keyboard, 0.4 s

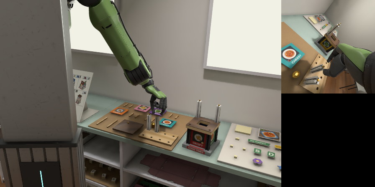R 95 550 1200, -6 98 -20, 89 -4 -46, 16, tips 15 25 124, 15 68 125, 7 44 74, -10 40 66. Base. Camera 685, 0 35 94, 100 -1 0

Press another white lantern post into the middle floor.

> f34 i1 e1 j2
